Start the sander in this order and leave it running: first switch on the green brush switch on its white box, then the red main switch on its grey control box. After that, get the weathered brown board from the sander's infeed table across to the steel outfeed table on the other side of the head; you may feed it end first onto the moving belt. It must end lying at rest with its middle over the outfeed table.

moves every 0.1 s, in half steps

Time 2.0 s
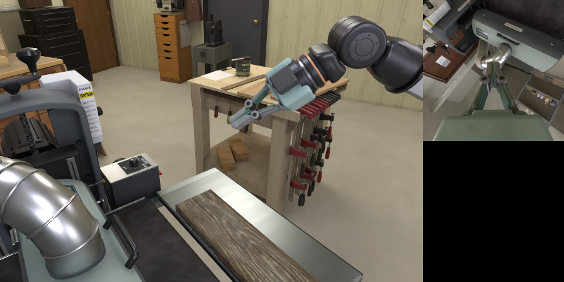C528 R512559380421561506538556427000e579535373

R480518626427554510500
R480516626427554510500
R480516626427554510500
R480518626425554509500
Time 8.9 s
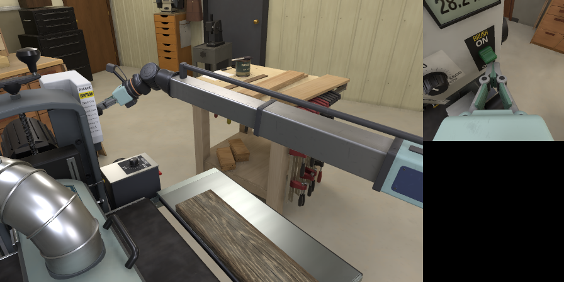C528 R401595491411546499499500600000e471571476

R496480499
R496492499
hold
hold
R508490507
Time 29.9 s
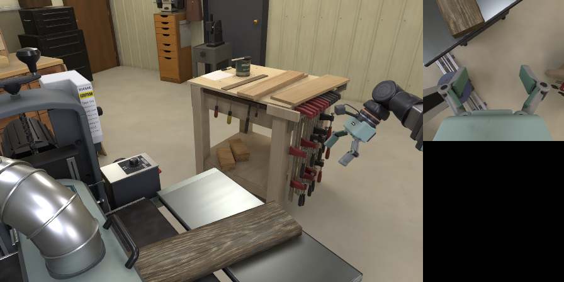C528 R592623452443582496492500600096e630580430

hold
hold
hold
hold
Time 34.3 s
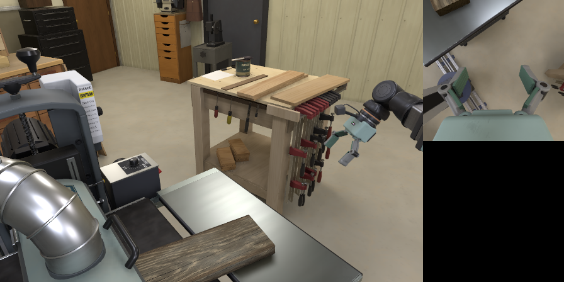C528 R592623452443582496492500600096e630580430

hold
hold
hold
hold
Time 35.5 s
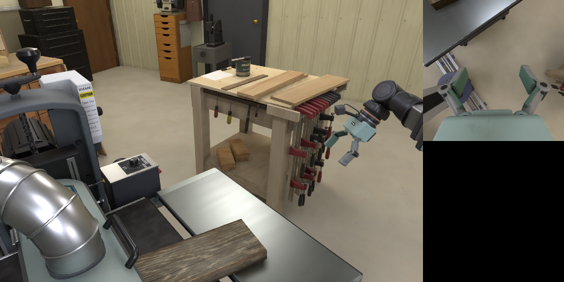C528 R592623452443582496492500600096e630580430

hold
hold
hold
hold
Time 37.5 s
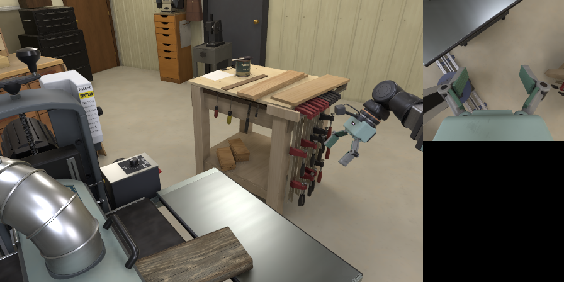C528 R592623452443582496492500600096e630580430

hold
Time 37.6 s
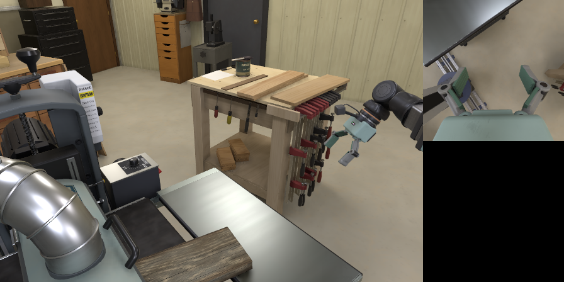C528 R592623452443582496492500600096e630580430

hold
hold
hold
hold
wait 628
done
